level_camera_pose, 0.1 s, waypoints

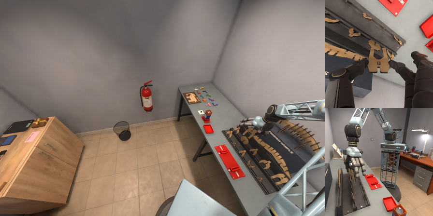R 744 766 498, 10 98 16, -68 -5 73, 53, tips 0 -40 175, 30 95 176, 0 36 177, -30 95 176. Base. Camera 978, 0 71 70, 100 0 0
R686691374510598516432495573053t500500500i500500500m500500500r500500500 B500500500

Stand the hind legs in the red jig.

R675693358505598519415494553038t500528491m500458484 B501500500
